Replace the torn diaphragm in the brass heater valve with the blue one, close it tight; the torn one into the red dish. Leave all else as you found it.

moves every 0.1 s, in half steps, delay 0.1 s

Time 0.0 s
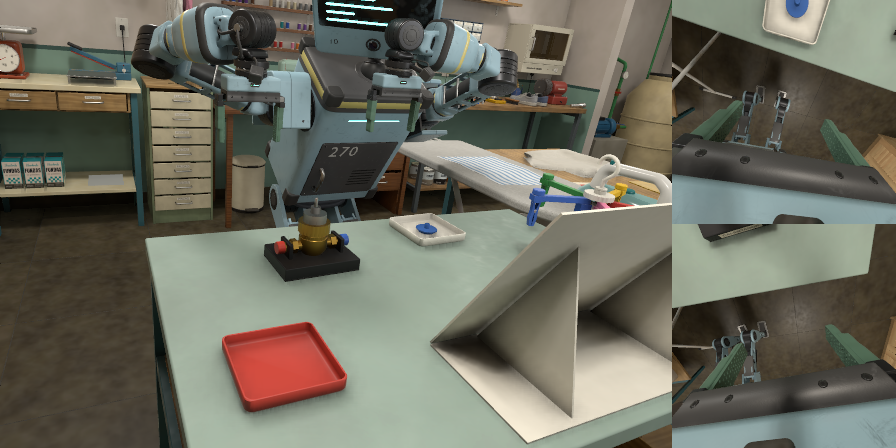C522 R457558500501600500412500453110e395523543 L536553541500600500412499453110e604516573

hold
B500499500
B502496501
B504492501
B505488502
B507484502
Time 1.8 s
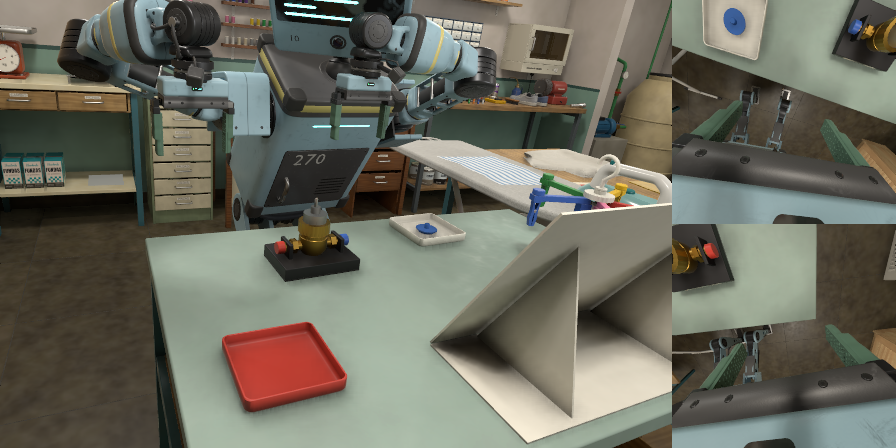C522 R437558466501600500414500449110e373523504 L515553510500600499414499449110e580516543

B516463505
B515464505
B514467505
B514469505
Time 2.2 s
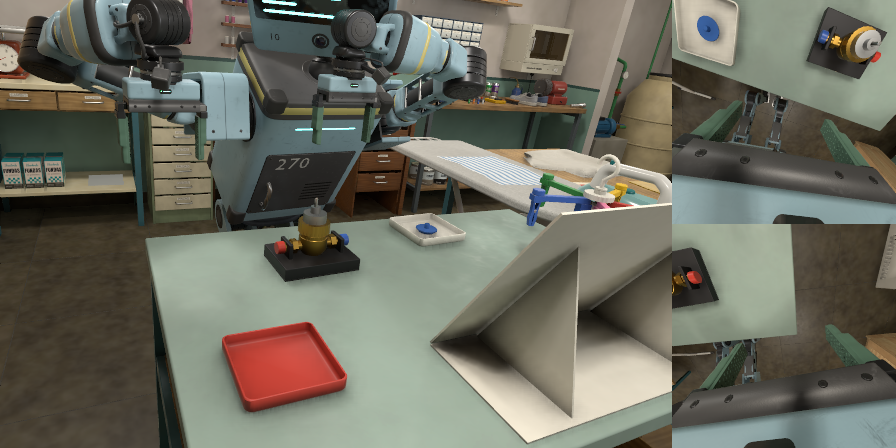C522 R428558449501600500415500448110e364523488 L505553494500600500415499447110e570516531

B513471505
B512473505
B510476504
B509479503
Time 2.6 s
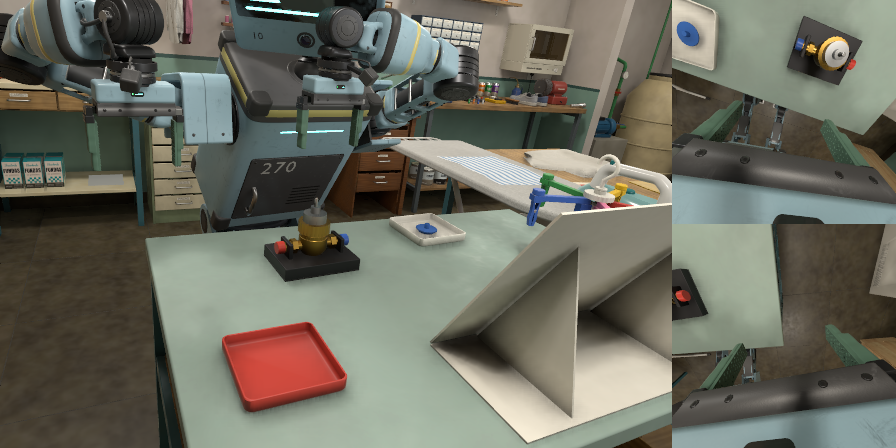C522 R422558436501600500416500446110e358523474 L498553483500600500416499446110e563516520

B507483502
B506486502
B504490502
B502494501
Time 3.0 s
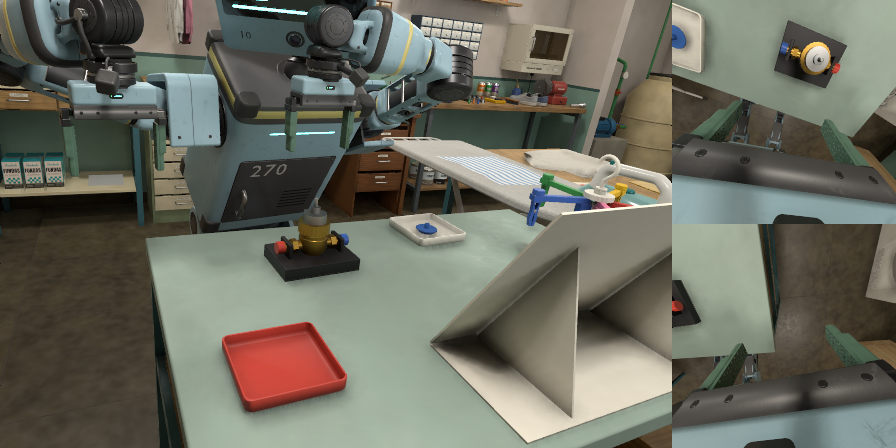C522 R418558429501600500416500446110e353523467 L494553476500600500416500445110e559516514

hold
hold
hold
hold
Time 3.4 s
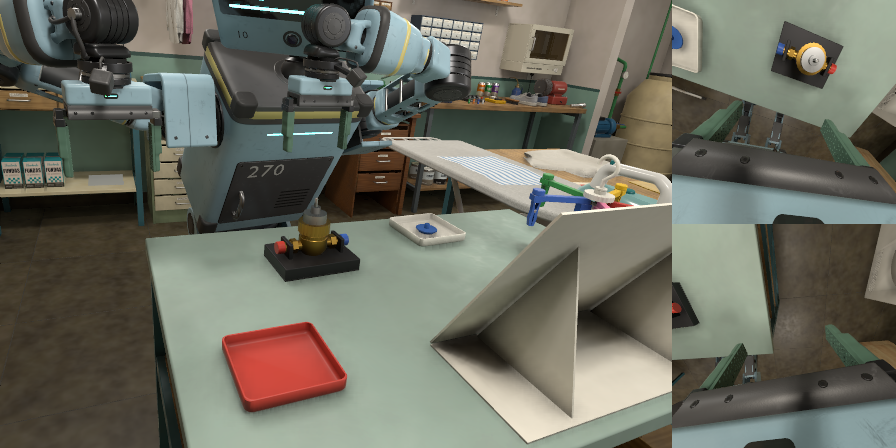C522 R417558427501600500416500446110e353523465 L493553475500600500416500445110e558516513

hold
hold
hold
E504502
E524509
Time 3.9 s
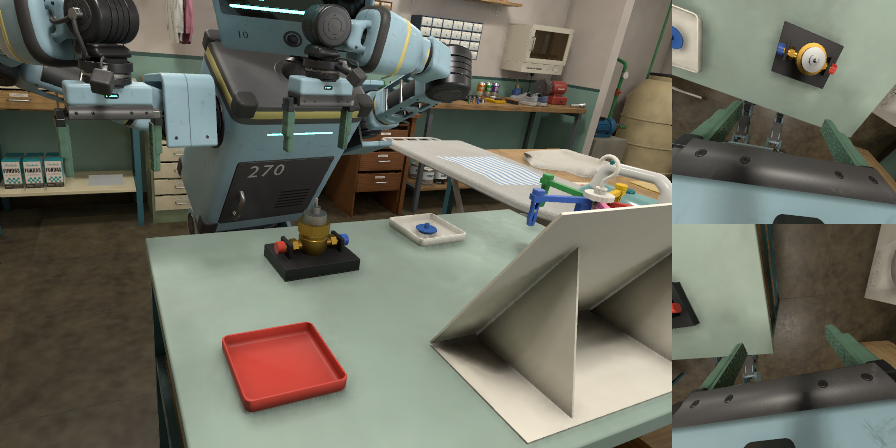C522 R418558428501600500416500446110e353523465 L493553475500600500416499445110e558516513

E555520
E585531
E602537
E599536
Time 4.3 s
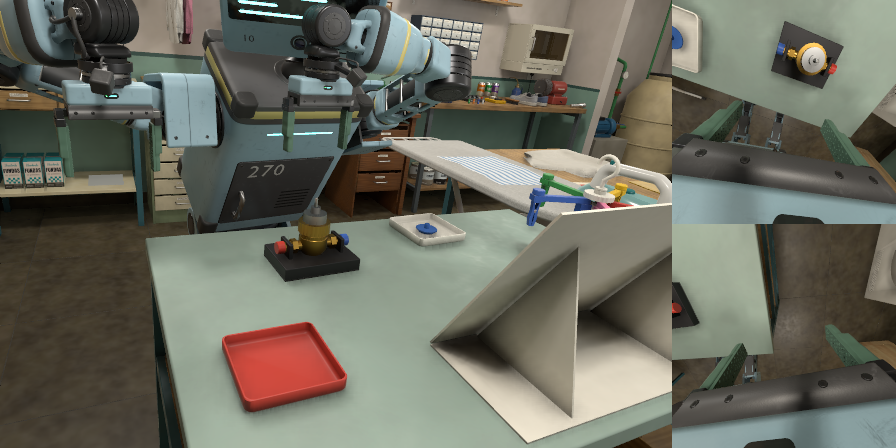C522 R418558427501600500416500446110e353523465 L493553475500600500416499445110e558516513

E576528
hold
hold
hold
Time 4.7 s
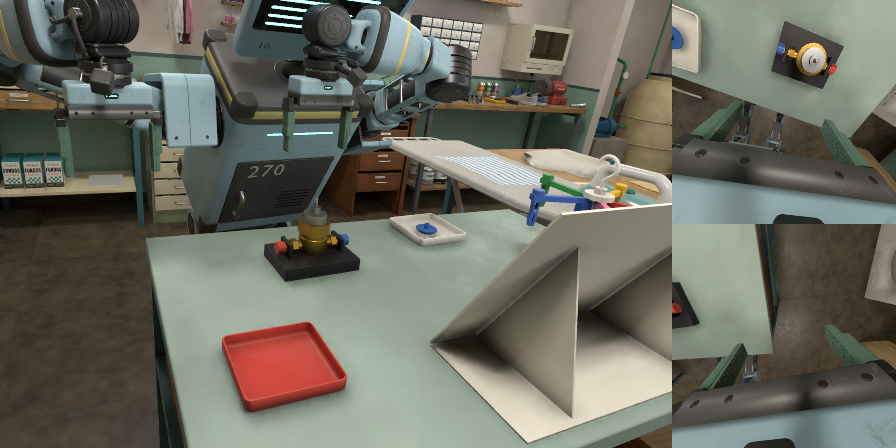C522 R418558427501600500416500446110e353523465 L493553475500600500416499445110e558516513

hold
hold
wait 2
L503512472500534500466
L505526442500570500500
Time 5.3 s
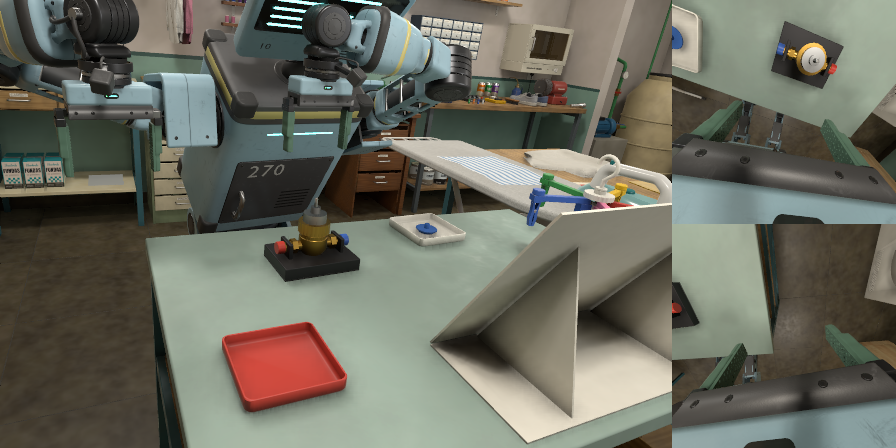C522 R418558428501600500416500446110e353523465 L493553475500600499415499448110e558516513

L508534428500586500500
L507536425500590500500e474540471
L508540437500590500500e474518480
L506542454500586500500e483510489
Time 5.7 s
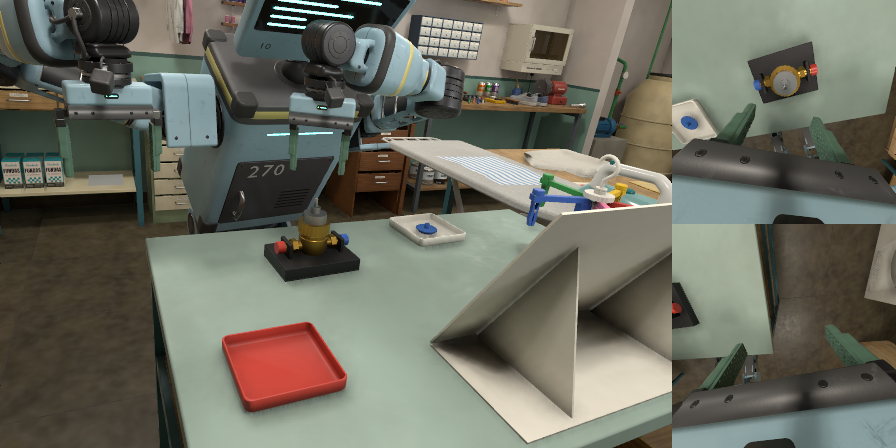C522 R418558427501600500416500446110e353523465 L495561459499600500400499510076e553525506

L503530472498560499500e489514490
L501514489e496506495
L501502498
L500498500500500500500
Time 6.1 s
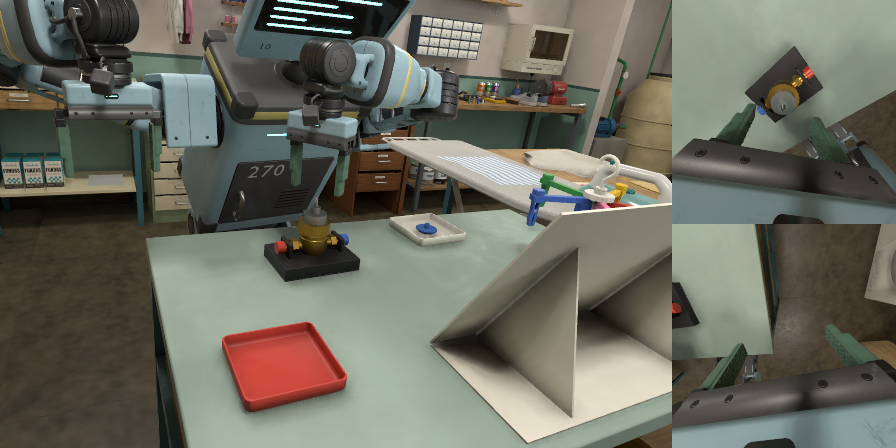C522 R418558427501600500416500446110e353523465 L495566454500600500410500543076e551528505

hold
L500500500
hold
hold
L500526500500508500500
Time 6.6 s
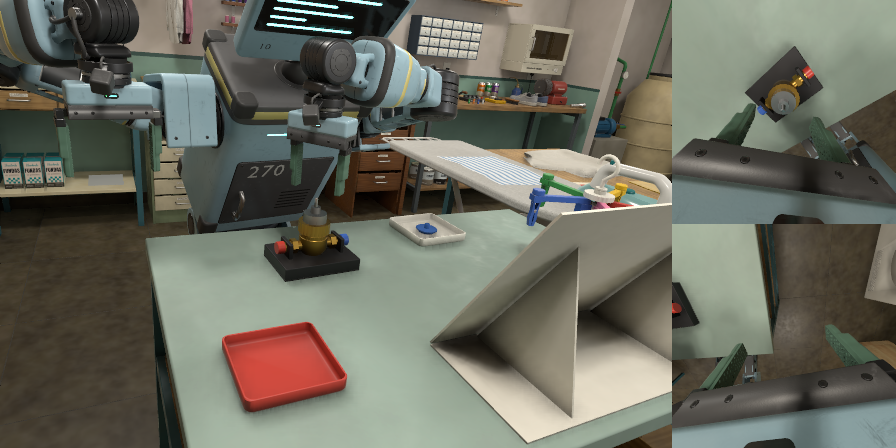C522 R418558427501600500416500446110e353523465 L495566454500600500410500543076e551527505

L500552500500518500500
L502568501500524500500
L502572501500524500500
L500562500500522500500
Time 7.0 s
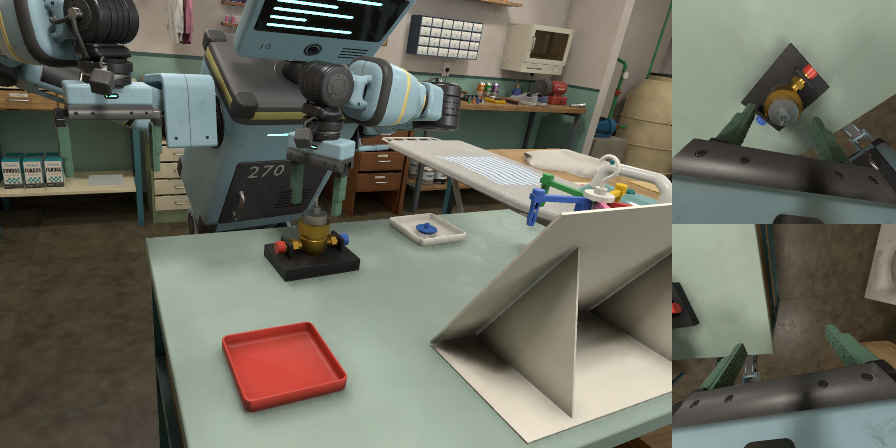C522 R418558427501600500416500446110e353523465 L496578454500600500416500555076e553533504

L500544500500520500500
L500522500500512500500
hold
hold
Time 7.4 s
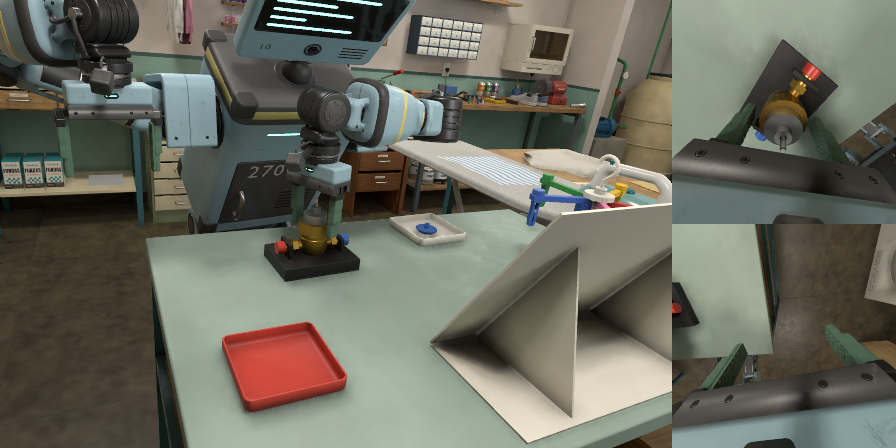C522 R418558427501600500416500446110e353523465 L496586454500600500423500564076e554539503

L500500500
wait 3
L501500498500500500460
L501500498500500500460
L500500500500500500460
L500500500500500500460
L500500500500500500490
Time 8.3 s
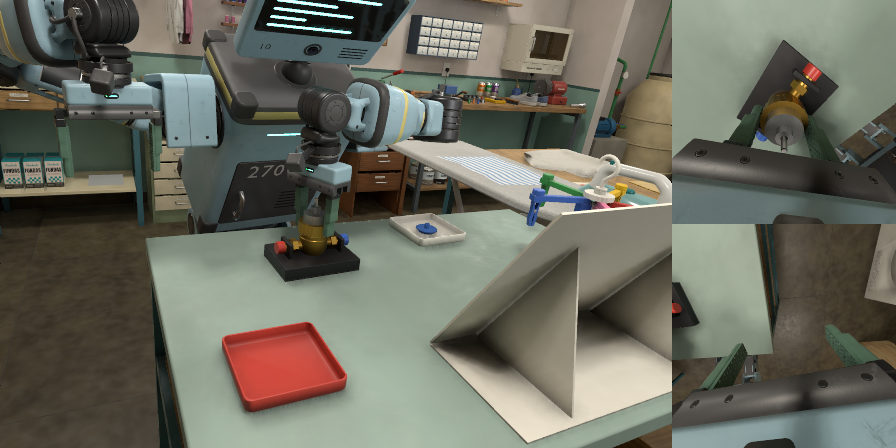C522 R418558427501600500416500446110e353523465 L496586454500600500423500564058e554539503

L500500500500500500490
L500500500500474500490
L500500500500426500500
L500500500500394500500
L500502500500384500500
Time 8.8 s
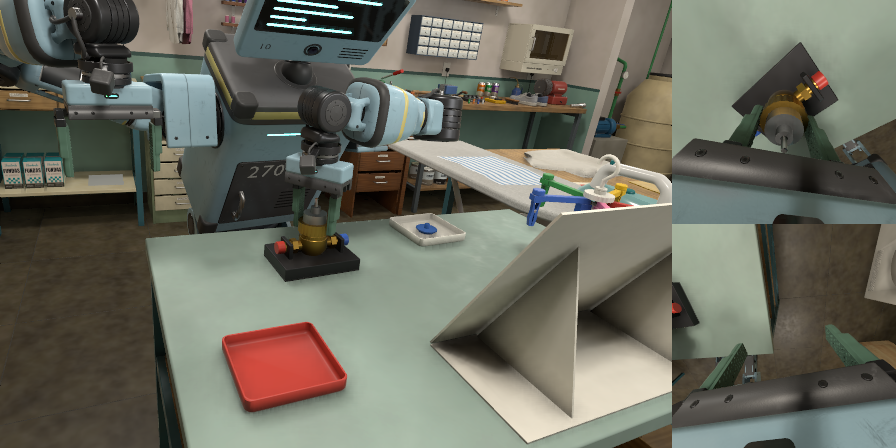C522 R418558427501600500416500446110e353523465 L496586454500600500410500543058e554538503

L500502500498382499500e502482505
L501502498498382499500
L503502499500382500500
L503502499501382498500
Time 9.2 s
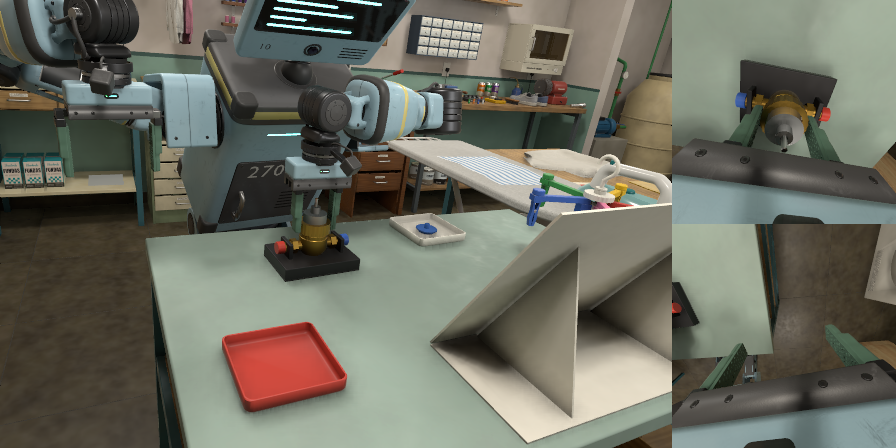C522 R418558428501600500416500446110e353523465 L496586454500600500415500448058e554535504

L503502499501382498500e497478505
L503502499501382498500
L503502499501380498500
L504502502501382498500
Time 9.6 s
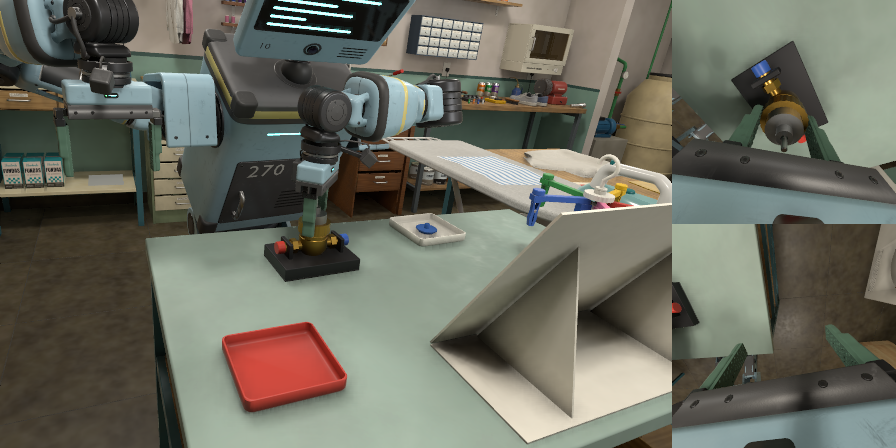C522 R417558428501600500416500446110e353523465 L495586454499600500487500401058e553531505

L504502502501382498500
L504502502501382498500e493476505
L504502502501382498500
L504504502501382498500
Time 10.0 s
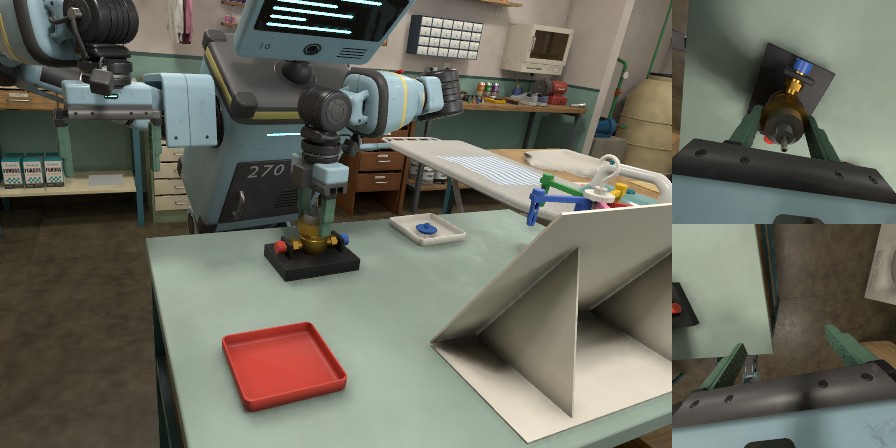C522 R417558427501600500416500446110e353523465 L495585454499600499568500427058e552527506

L504504502501382498500
L503504504501382498500e487472507
L503504504503382499500
L503504504503382499500
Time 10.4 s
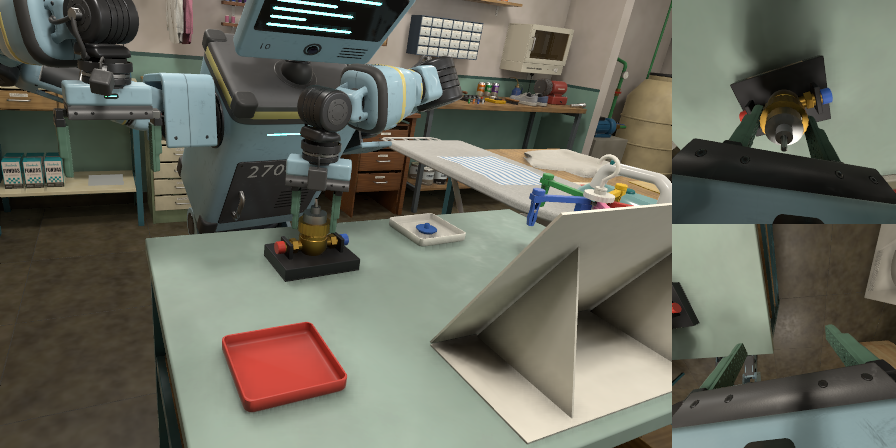C522 R418558427501600500416500446110e353523465 L496585454500600499600500508058e550521507

L503504504501382498500
L503504504501382498500e480470508
L503504504501382498500
L503504504501382498500
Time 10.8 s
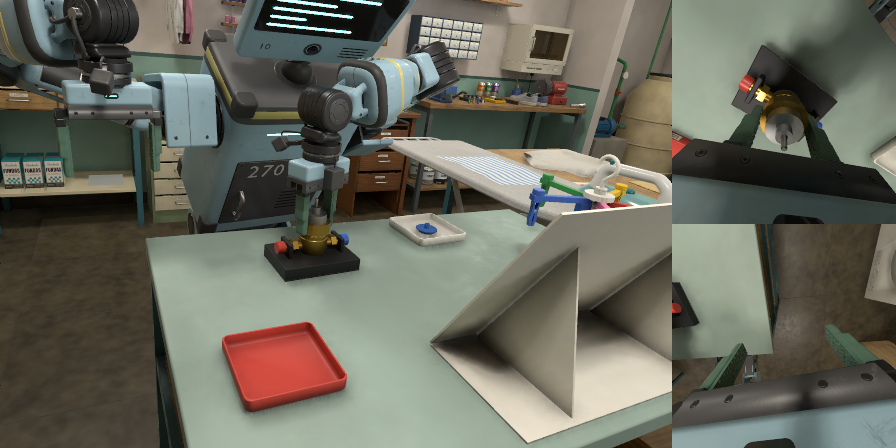C522 R418558427501600500416500446110e353523465 L496585454500600499557501582058e547516509

L503504504501382498500
L504504502501382498500e468466510
L504504502501408498500
L504504502501456498500
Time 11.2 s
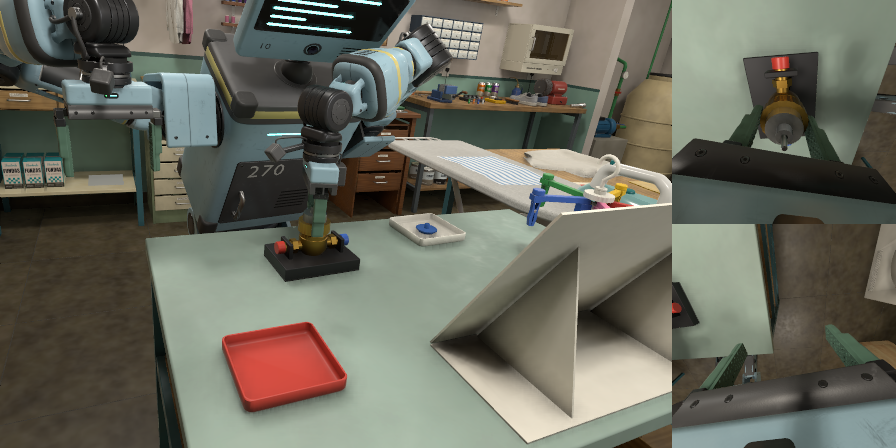C522 R417558428501600500416500446110e353523465 L495585454499600499474500597058e542509511

hold
hold
hold
L502504501501502498510
L500504500501508498509e509516491
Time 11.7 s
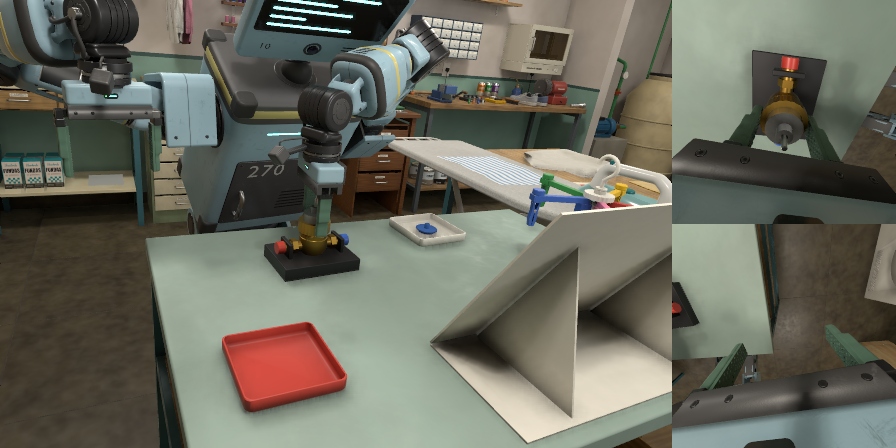C522 R417558428501600500416500446110e353523465 L495585454499600499463500593058e541507512

L498502499501548498500e523532487
L500500500502592501500
L499500502502612501500
L500498500500614500500
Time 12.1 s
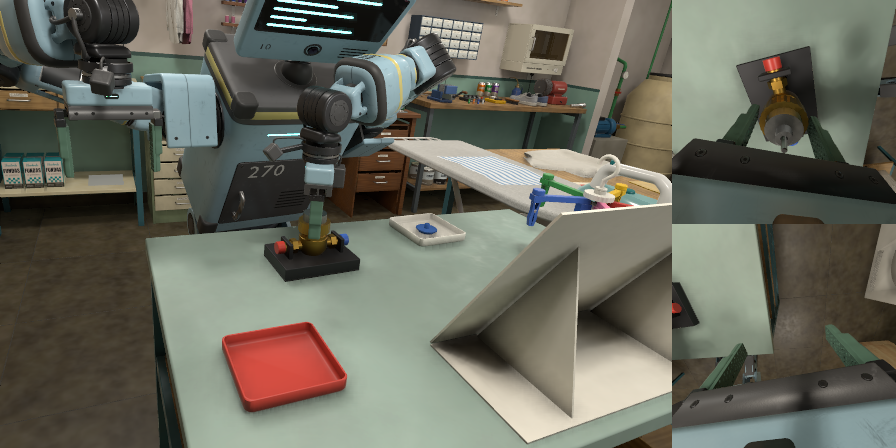C522 R418558427501600500416500446110e353523465 L496586454500600500509500600067e545512510

L500500500500614500500
L500500500500614500500
L500500500500614500500
L500500500500614500500e510520494
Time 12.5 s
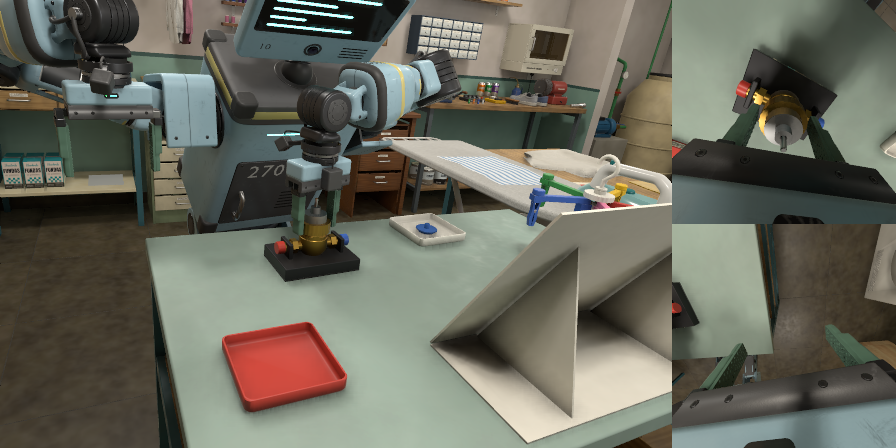C522 R418558427501600500416500446110e353523465 L496585454500600500581500558067e549519508

L500500500502614501500
L498500499502614501500
L498502499499614502500
L500500500499614502500
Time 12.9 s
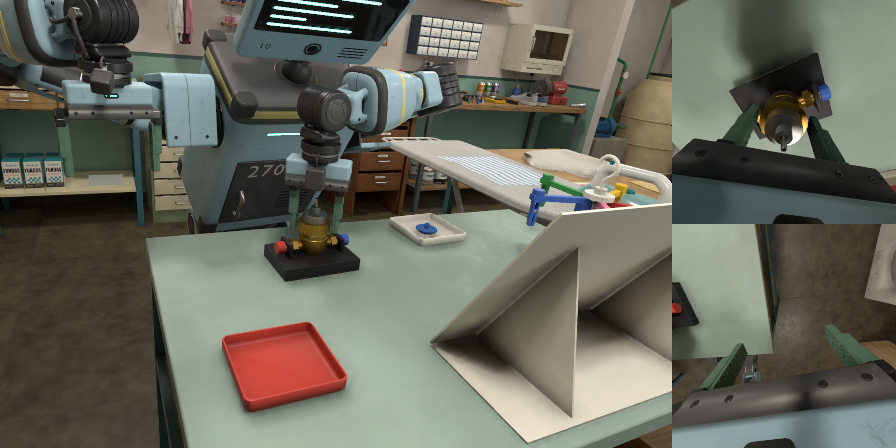C522 R418558427501600500416500446110e353523465 L496585454500600500597500476067e551524506

L500500500500612500500
L500500500500614500500e505514498
L500500500500614500500
L500500500500612500500
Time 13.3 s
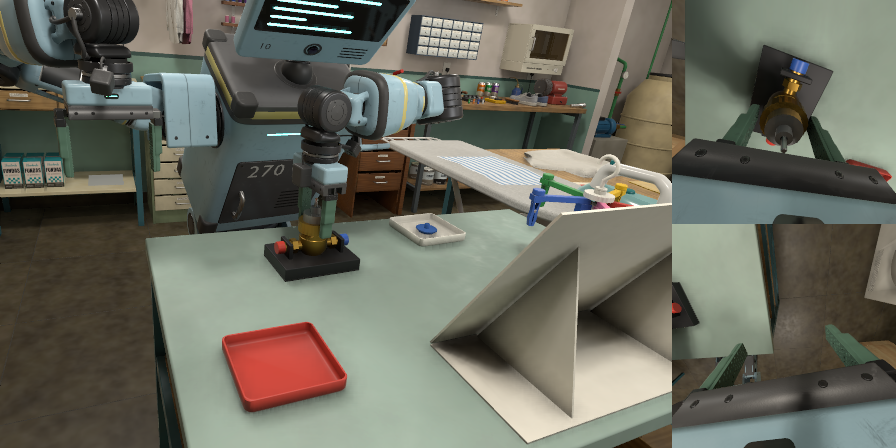C522 R418558427501600500416500446110e353523465 L496585454500600499545500411067e553529505

L500500500502610501500
L500500500502606501500e501508498
L500500500500606500500
L499500502500610500500
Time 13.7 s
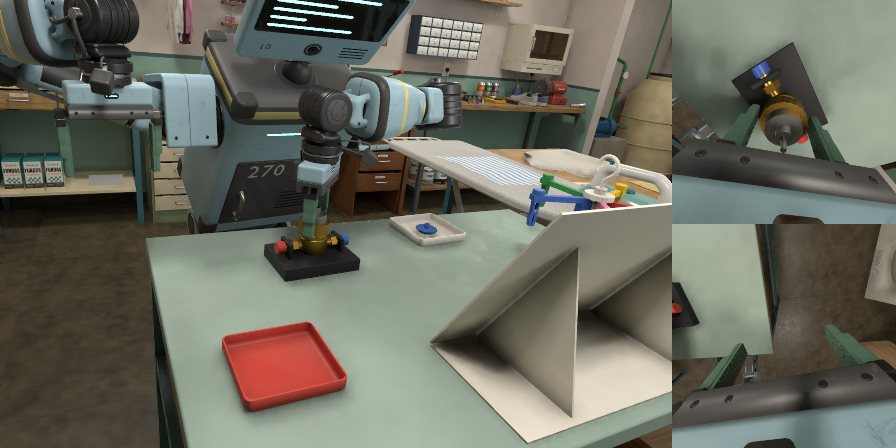C522 R418558427501600500416500446110e353523465 L496585454500600500475500403067e553532504

L500502500500614500500e500514496
L501502498500614500500
L500500500500614500500
L499500502500614500500
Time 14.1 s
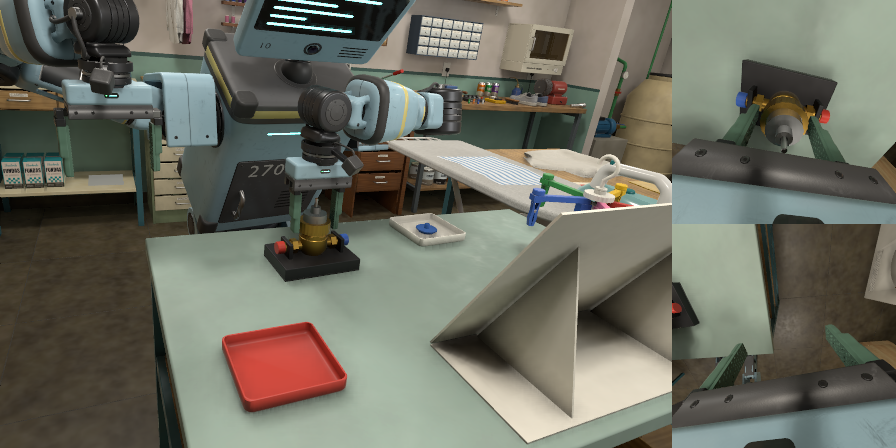C522 R418558427501600500416500446110e353522465 L496586454500600500407500464067e554535504

L500500500500614500500
L500500500502612501500
L500500500500576500500e502502501
L500500500500530500500
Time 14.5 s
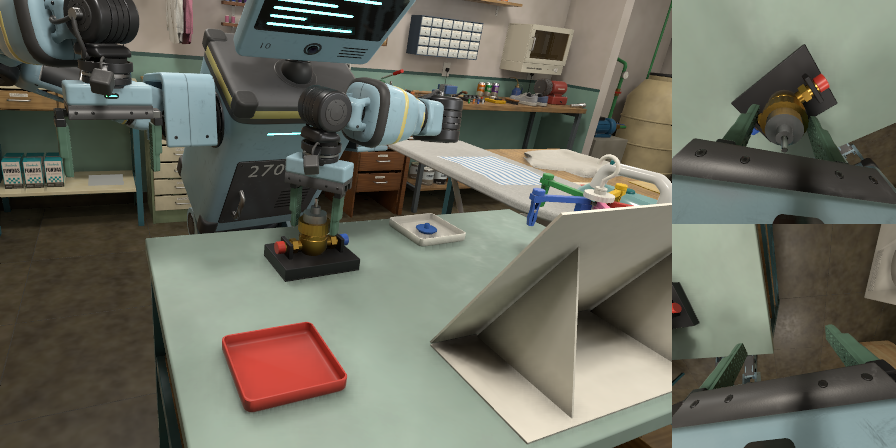C522 R418558427501600500416500446110e353523465 L496586454500600500410500544067e554539503

hold
hold
L500500500500500500460
L500500500500500500460
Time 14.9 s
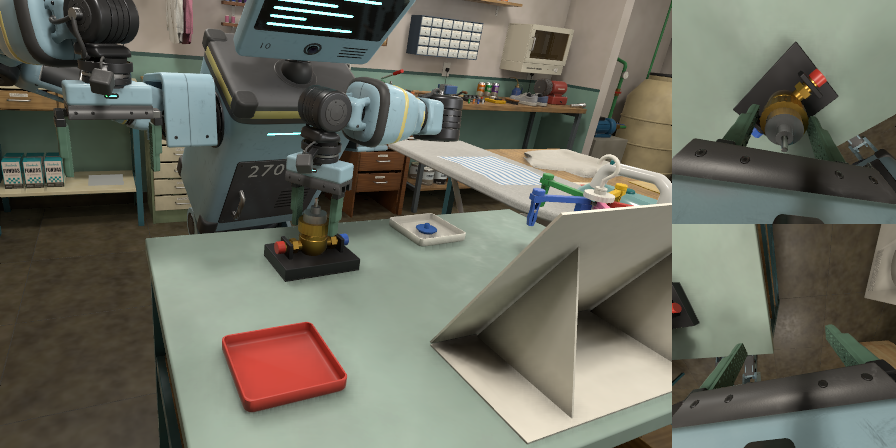C522 R418558427501600500416500446110e353523465 L496586454500600500413500549066e554538503

L500500500500500500460
L500500500500500500490
L500500500500496500490
L500500500500460500490
L500500500500416500500
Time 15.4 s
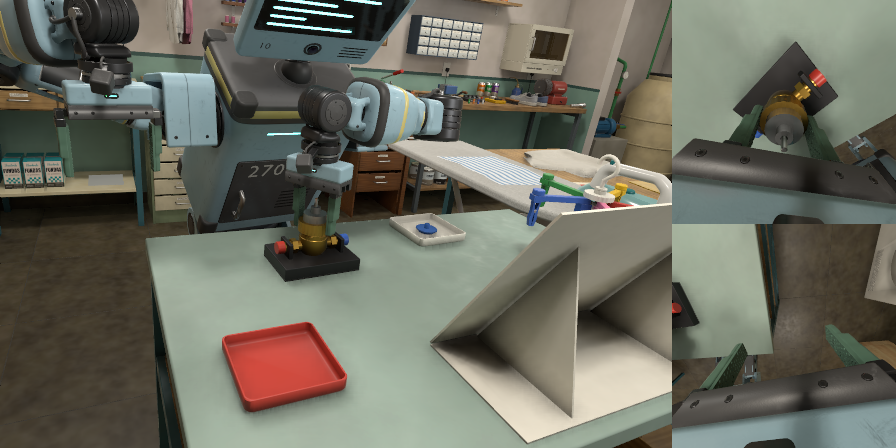C522 R418558427501600500416500446110e353523465 L496586454500600500412500548058e554538503

L500500500500392500500
L500500500500386500500
L500500500501386498500e496482503
L501500498501386498500
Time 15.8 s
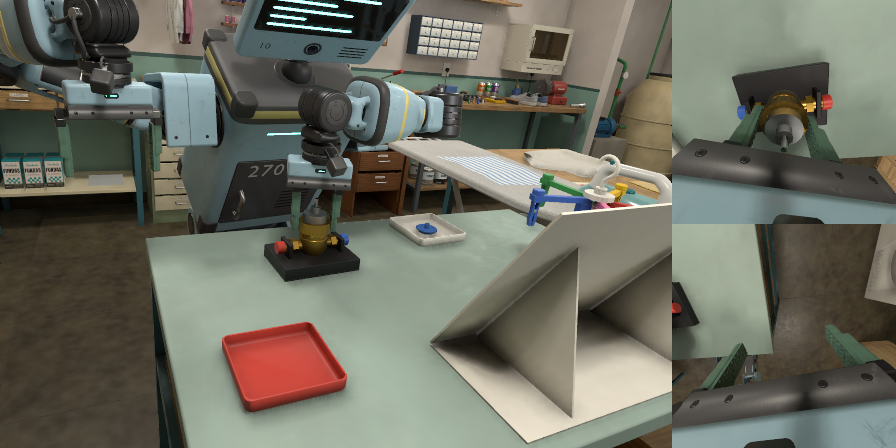C522 R418558427501600500416500446110e353523465 L496586454499600500403499478058e554536503

L501500498501386498500
L503500499501386498500
L502500501501386498500e495478504
L502498501501384498500
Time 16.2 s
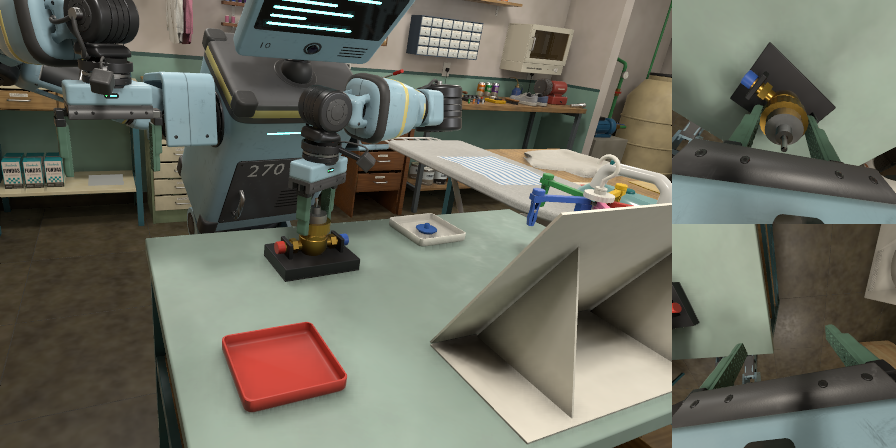C522 R418558428501600500416500446110e352522465 L496585454499600500453499412058e554533504

L502498501501384498500
L502498501501386498500
L502498501501386498500e491476504
L502498501501386498500
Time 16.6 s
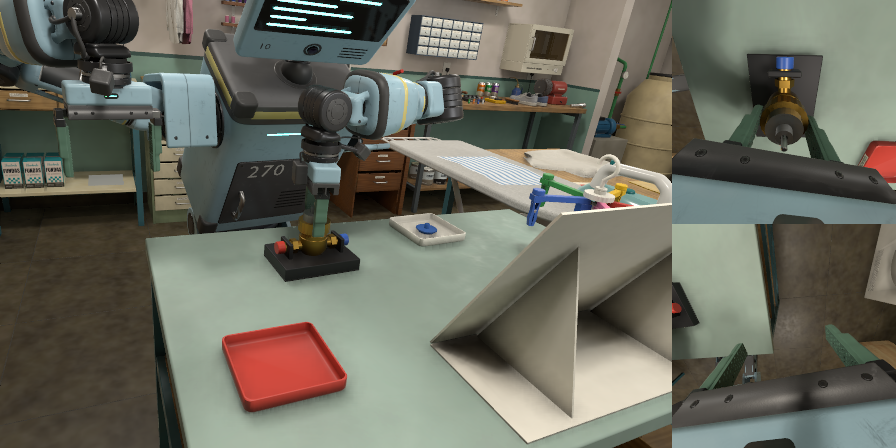C522 R418558427501600500416500446110e353523465 L495585454499600499537500407058e553529505

L502498501501386498500
L502498501501386498500e487470507
L502498501501386498500
L502498501501384498500
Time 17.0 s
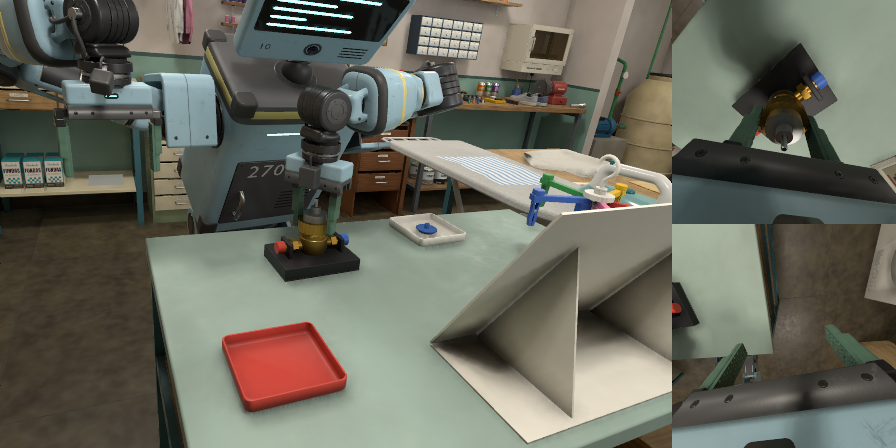C522 R418558427501600500416500446110e353523465 L495585454500600499595500467058e551523506

L501498503500386500500
L501498503501386498500
L501498503501386498500e481468511
L501498503501386498500
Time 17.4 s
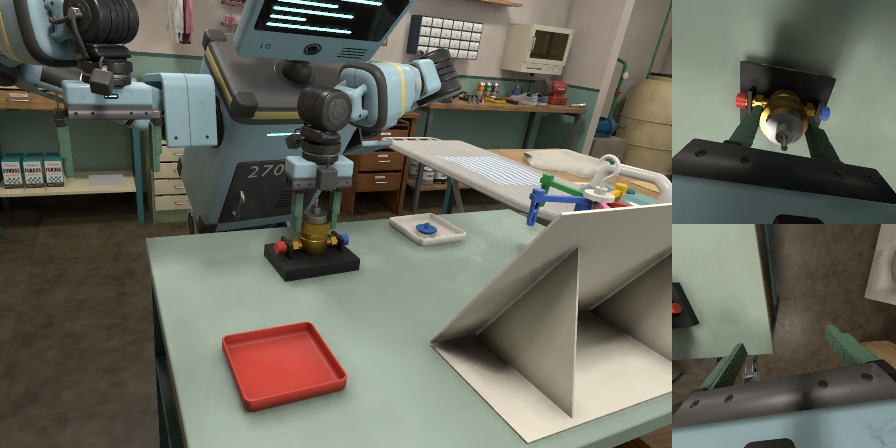C522 R418558427501600500416500446110e353523465 L496585454500600500586500551058e549518508

L501498503501386498500
L502498501501386498500
L502498501501384498500
L502498501501388498500
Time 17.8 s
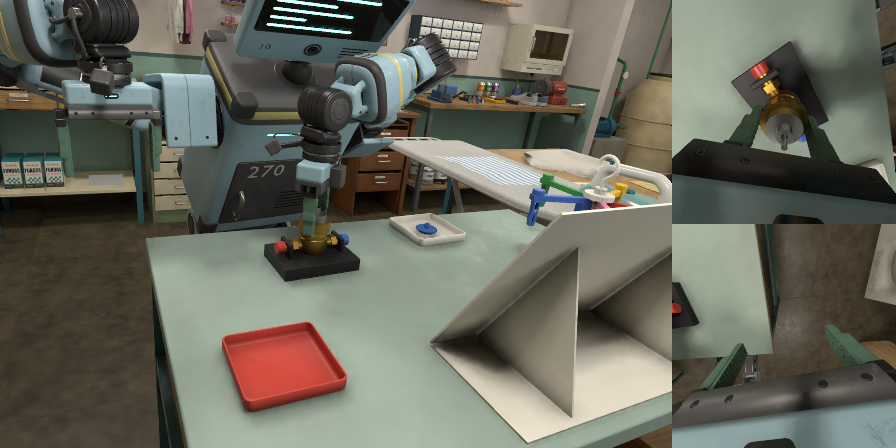C522 R418558427501600500416500446110e353523465 L495585454499600500517500598058e544511510

L502498501501426498500
L500498500501470498500
hold
hold
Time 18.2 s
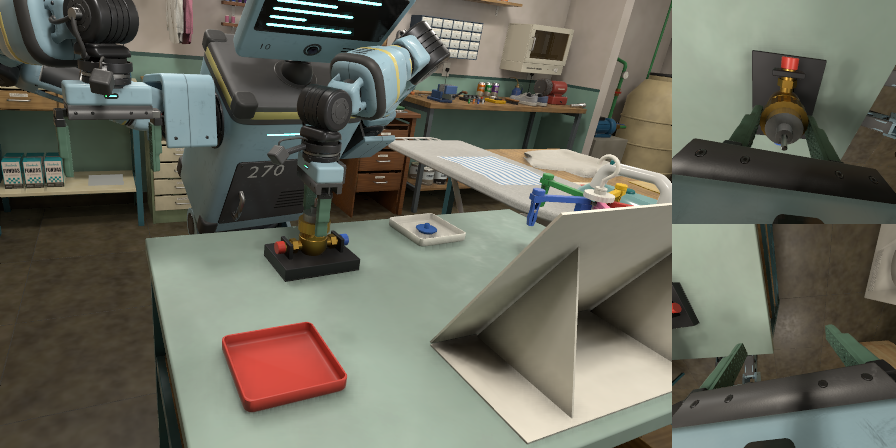C522 R418558427501600500416500446110e353523465 L495585454500600500464500593058e541507512

L500498500500502500510
L500498500500502500509
hold
hold
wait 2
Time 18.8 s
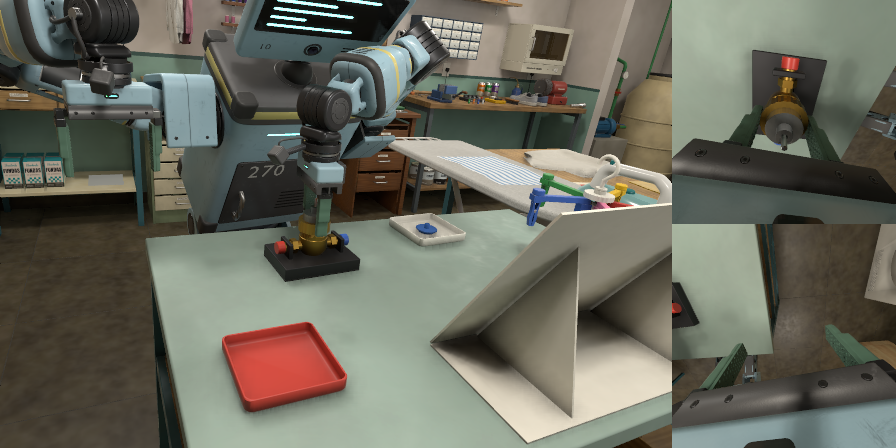C522 R418558427501600500416500446110e353523465 L495585454500600500463500593058e541508511

hold
hold
L500502500500502500500e506506496
L500502500500538500500e519522489
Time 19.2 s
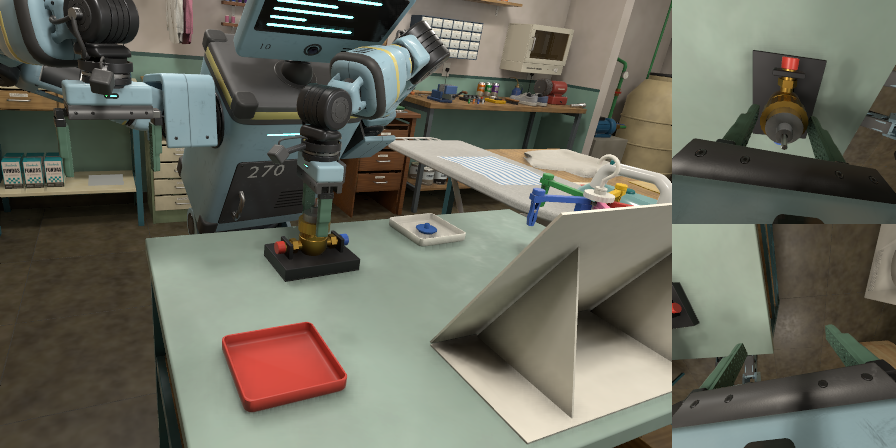C522 R418558427501600500416500446110e353523465 L495584454500600500463500593067e541507512

L500500500500584500500
L500500500502608501500
L500500500502614501500
L500500500500614500500
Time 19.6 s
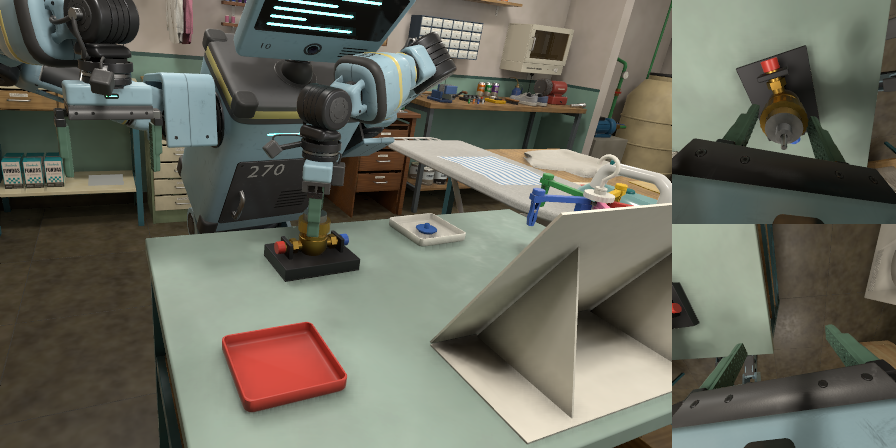C522 R418558427501600500416500446110e353523465 L495585454500600500514500599067e545513509

L500500500500614500500
L500500500500614500500
L500502500500614500500
L500502500500614500500
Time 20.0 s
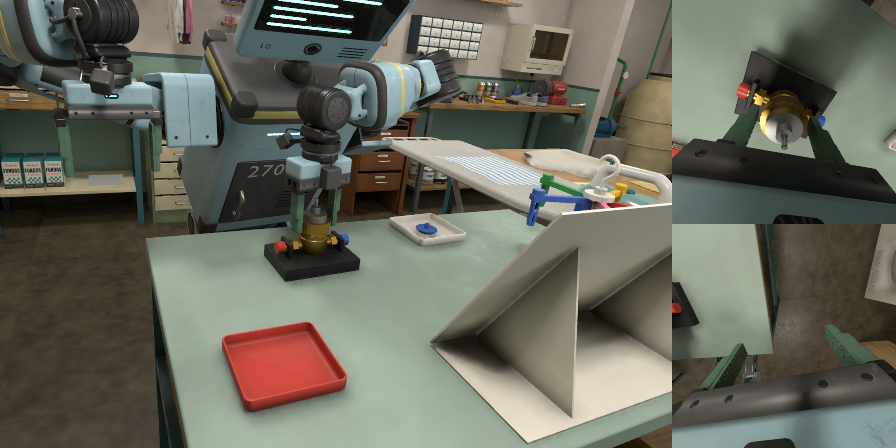C522 R418558427501600500416500446110e353523465 L496585454500600500584500554067e549520507

L500500500500614500500e509520496
L500500500501614503500
L500500500502614501500
L500500500500614500500
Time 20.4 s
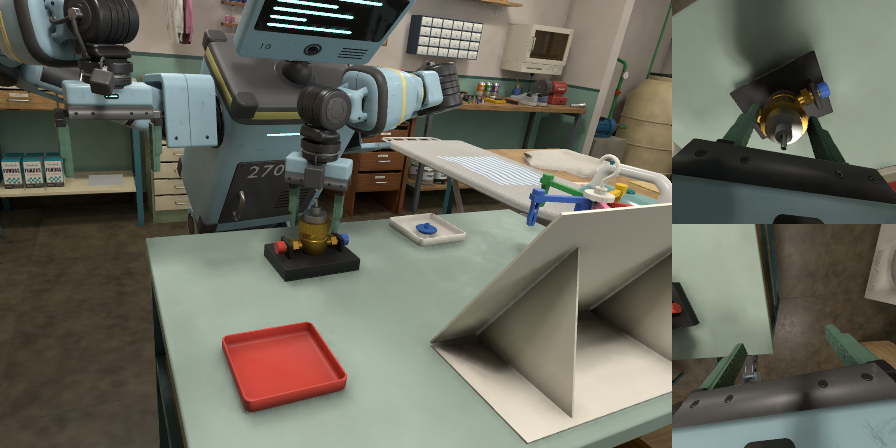C522 R418558427501600500416500446110e353523465 L496585454500600500598500481067e552525506

L500500500500614500500
L500500500500614500500e505518496
L500500500500614500500
L500500500502612501500
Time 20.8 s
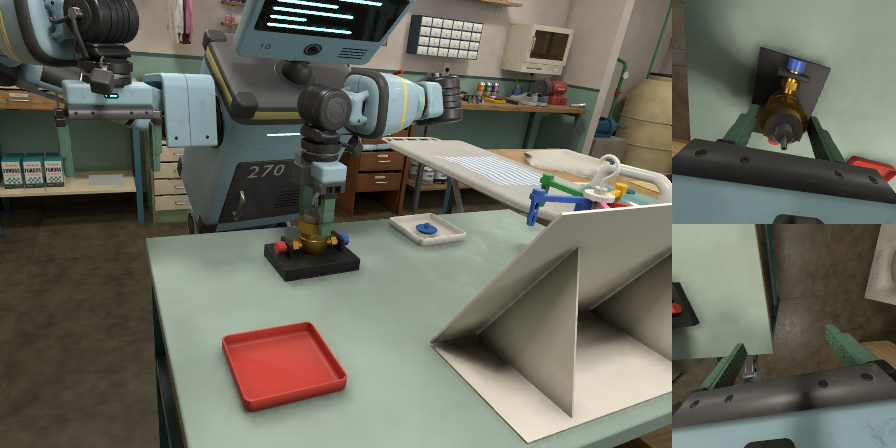C522 R418558427501600500416500446110e353523465 L496585454500600500540500408067e553530505

L500500500502608501500e502502501
L500500500500606500500
L500500500500610500500
L500502500502614501500
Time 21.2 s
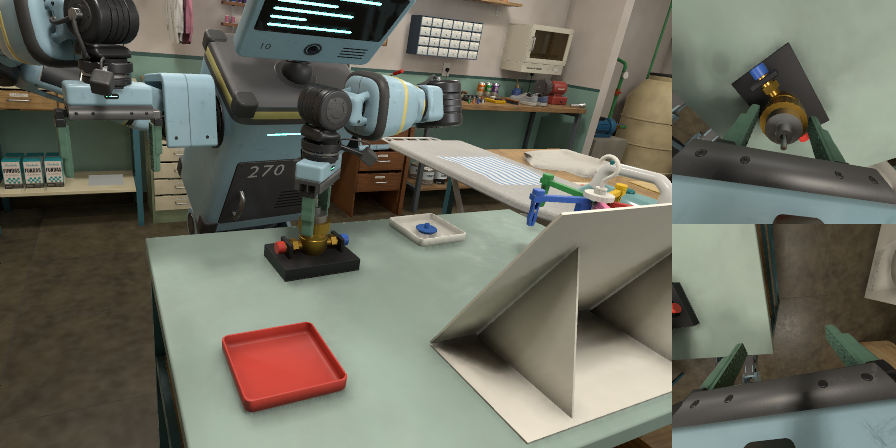C522 R418558427501600500416500446110e353523465 L496585454500600500460500408067e553532504

L500500500502614501500
L500500500500614500500e503510499
L500500500500614500500
L500500500500614500500
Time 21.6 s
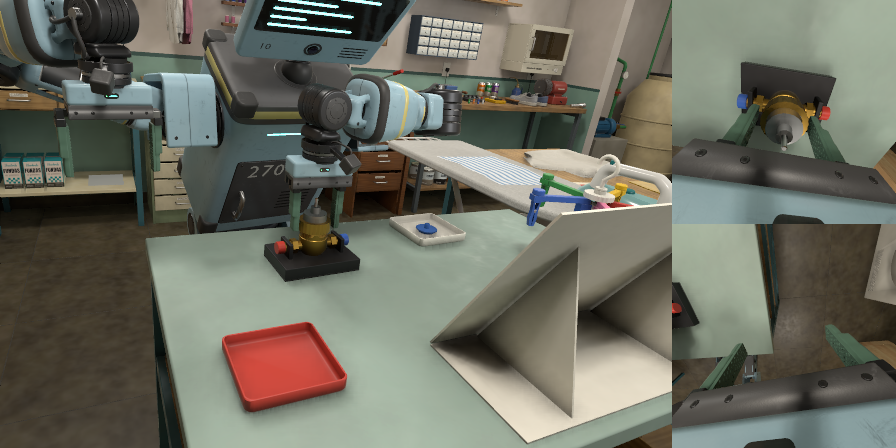C522 R418558427501600500416500446110e353523465 L496585454500600500404500471067e554536503

L500500500500614500500
L500500500500586500500
L500500500500538500500
hold
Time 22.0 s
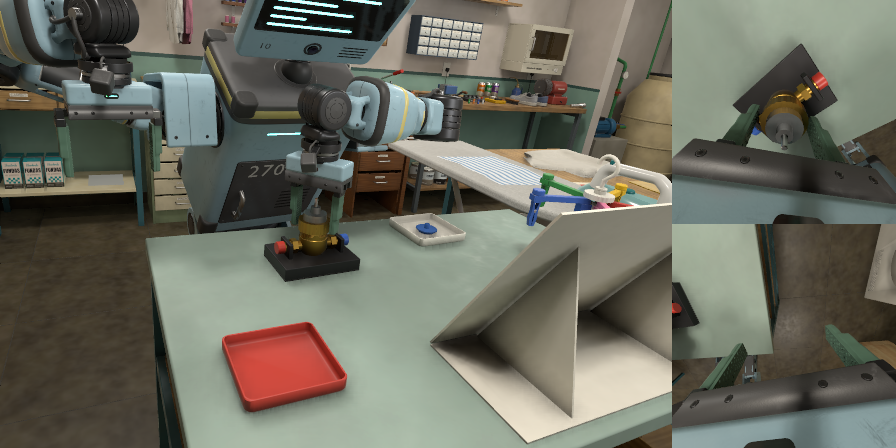C522 R418558427501600500416500446110e353523465 L496585454500600500411500546067e554538503

hold
L500500500500500500460
L500500500500500500460
L500500500500500500460
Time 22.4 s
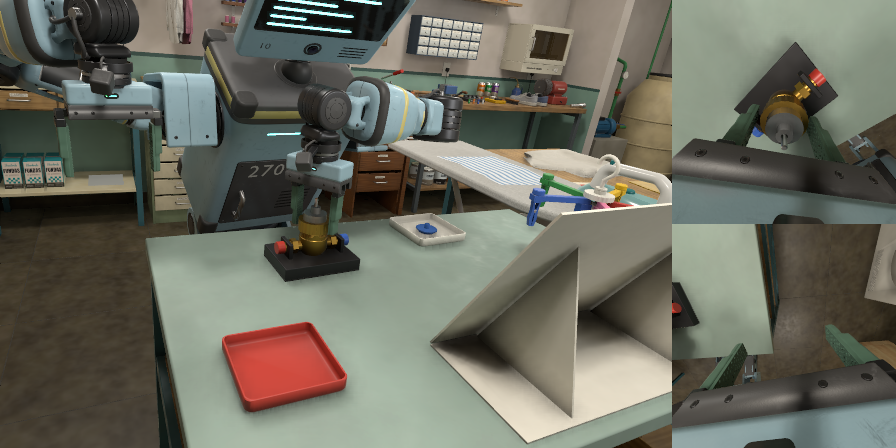C522 R418558427501600500416500446110e353523465 L496585454500600500413500550064e554538503

L500500500500500500490
L500500500500488500490
L500500500500448500490
L500500500500406500500e497486501
